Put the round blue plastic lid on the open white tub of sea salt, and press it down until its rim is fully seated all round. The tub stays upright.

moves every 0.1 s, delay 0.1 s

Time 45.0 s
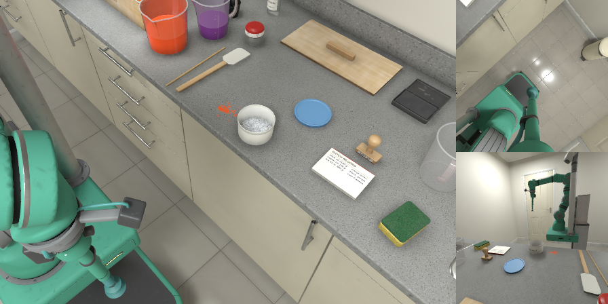C554 R455652295508600500520499402040e370574350

hold
R504500506
R512501516500498498500
R520502527501497497500
R526503536501496496500
R530503541501496496500
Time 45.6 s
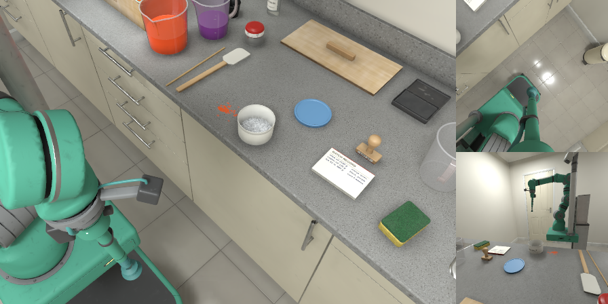C554 R461653304510599501523499403040e369574349

R531503542501496495500
R532504542502496495500
R531504542502496495500
R531505542501495494500
R531505542501495494500
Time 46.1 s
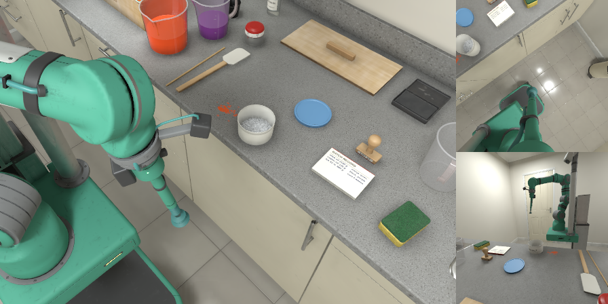C554 R479656328518598502531497405040e370574341

R531505541502496495500
R532506541502496495500
R532506541501496495500
R531506541501496494500
R531507541502496494500
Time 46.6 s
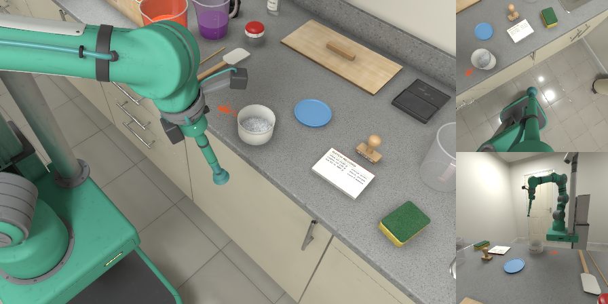C554 R496659351526597504538494408040e381573337

R531507542502495495500
R531508541501495496500
R531508541501496497500
R530508541502496498500
R530509541502495498500
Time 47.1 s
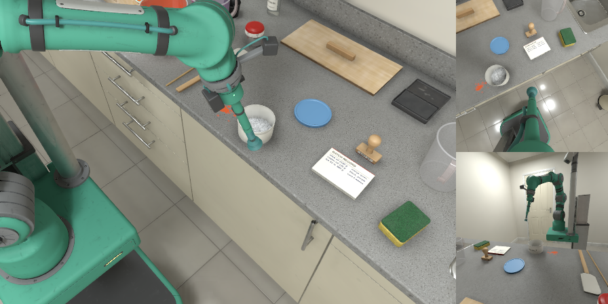C554 R514664375531595507545492411040e398574341

R530510540502495498500
R530511540502496498500
R530511540502496498500
R529512540502495498500
R529513540502495498500
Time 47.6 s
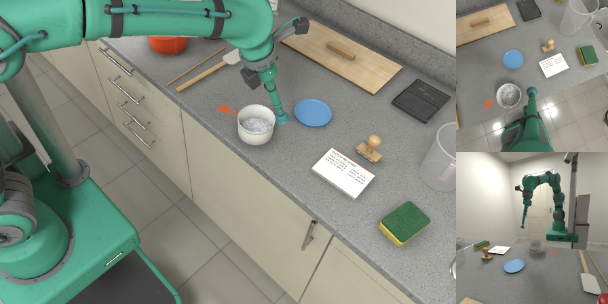C554 R531671398532594512552493415040e418579350

R529515540502496498500
R529517538502496498500
R528518538502495498500
R526519535501496498500
R523521532501496497500
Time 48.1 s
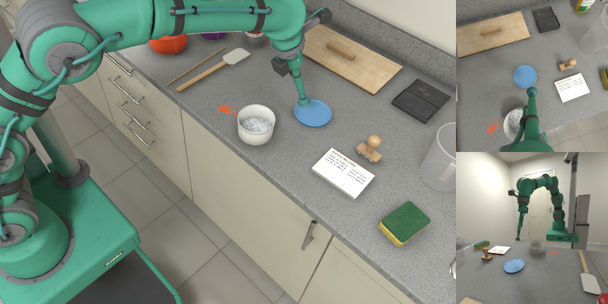C554 R547681420532593516559494420040e437590363

R518520525502497497500
R512516517502498498500
R507509509
R502503503
hold
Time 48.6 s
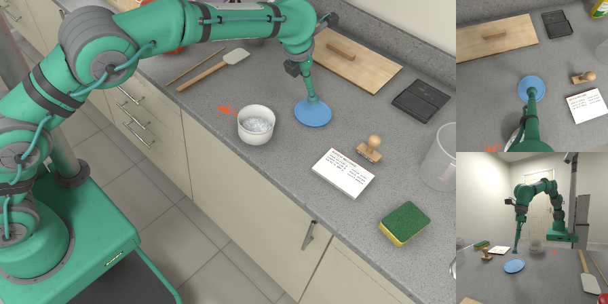C554 R555690431533593518562493422040e447600371

R499498499
hold
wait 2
R499497498
hold
hold
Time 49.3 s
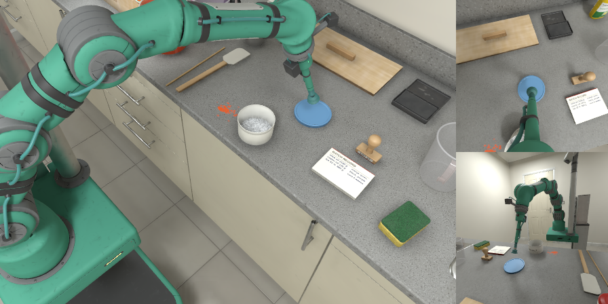C554 R555689431534592519562493422040e447600370

hold
R502506502497499505500
R505513504494499510500
R505516504494500511500e530537517
R502512502495500509500e524536514
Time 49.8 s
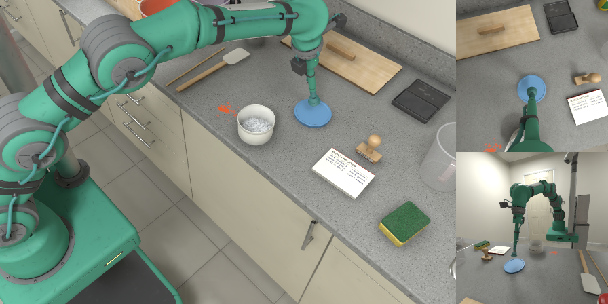C554 R557694432524596513563495423040e453606374

R501510500496500508500e523535513
R501511500496500507460e522535512
R501509500497500506500e518532510
R500506500497500504500e515528508
R500505499497500504500e513529508
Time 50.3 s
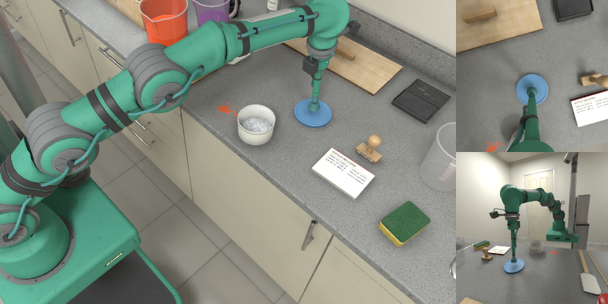C554 R558699433510599506564498423040e465625381

R499506500498499504500e514533509
R499507500498500504500
R499509499
R499509499
R498503498
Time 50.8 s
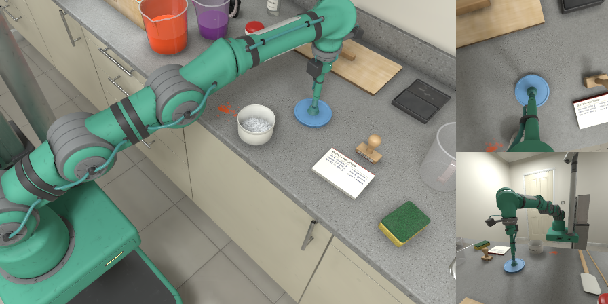C554 R558704433504600502564499423000e471640384

R499503499
hold
hold
R501492500501500499500
R501482500502500498500e492478496
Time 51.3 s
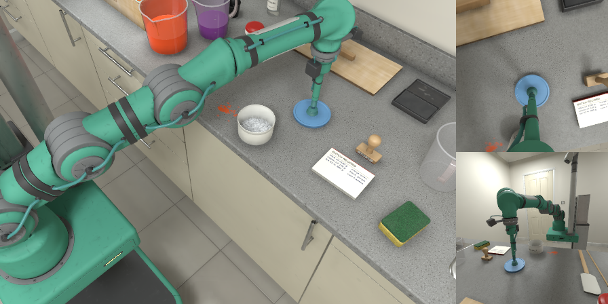C554 R557704433504600502564499423000e471640384

R500478500502500496500e487465493
R499483499502500495500e483461492
R498485499503500495500e482463490
R498484499503500495500e483466490
R497484498503500495500
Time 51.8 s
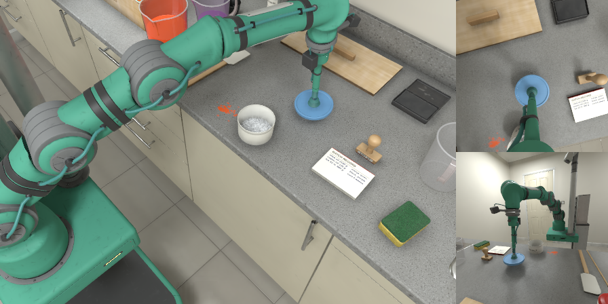C554 R557694432512599507564497423000e464623381

R495481497504500493500
R493478496505500492500
R490477495505500492500
R487481494505500492500
R487485494504500493500
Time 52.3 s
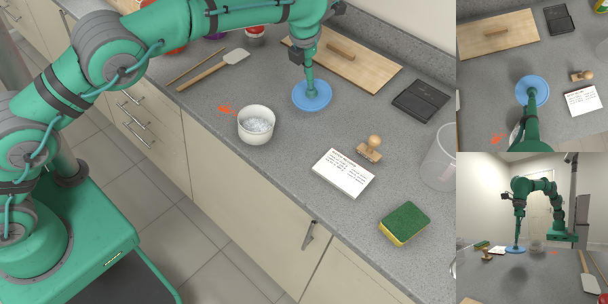C554 R552683431526595515563495422000e451603373

R492491496502500496500
hold
hold
hold
hold
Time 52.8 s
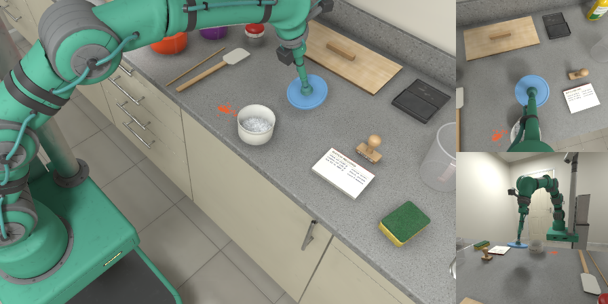C554 R549680429532593518563494422000e442596369

hold
R502501500
R502502501
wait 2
R500499499
R492495495
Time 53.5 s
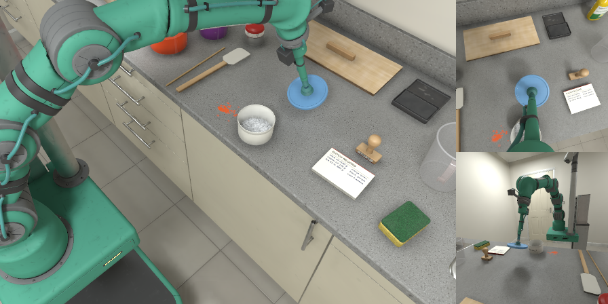C554 R549681430532593518563494422000e443596369

R482490491
R471487488
R463489485
R458496483497500506500
R457503482493500513500
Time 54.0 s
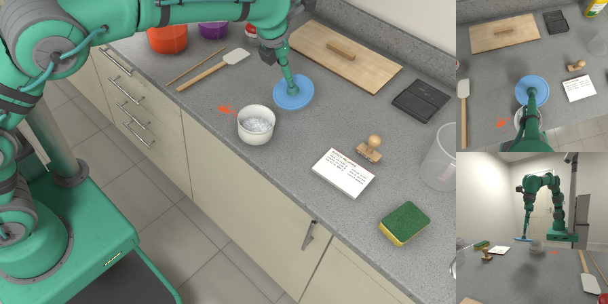C554 R537676425532593518563493422000e431588363

R463513485491500517500
R469520488491500517500
R480521492491500515500
R490517495493500512500
R496511498496500508500
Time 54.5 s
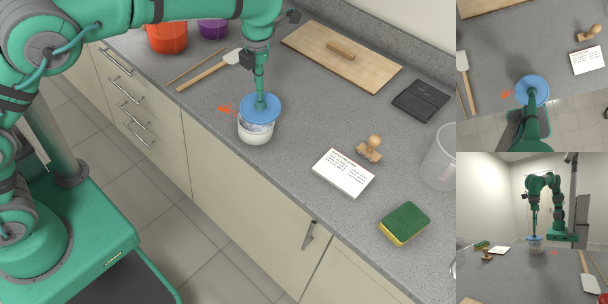C554 R518683417507600504564499423000e432588365

hold
hold
R501499499
hold
hold
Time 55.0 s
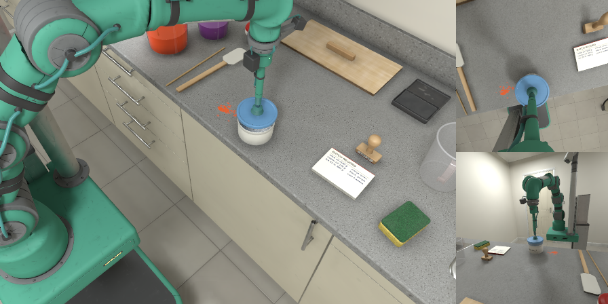C554 R517686417500600501564500423000e436591367

R500506500499500500500
R500512499
R500511499
R500506499
R500505500
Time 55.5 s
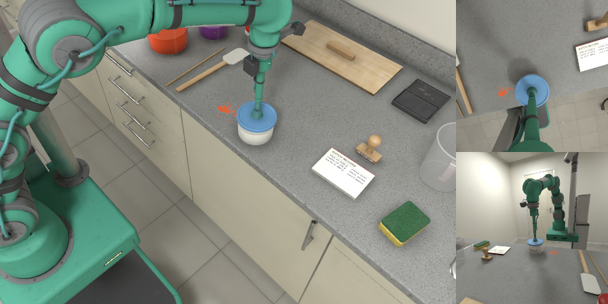C554 R517690416500600500564500423000e437592368

R500506499
R500511499
R500515499
R500516500
R500521500
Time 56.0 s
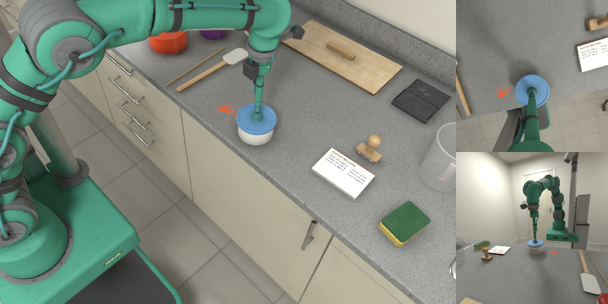C554 R517692416501600500563500423000e437592368

R500523499
R500523499
R500521499
R500518499
R500511499
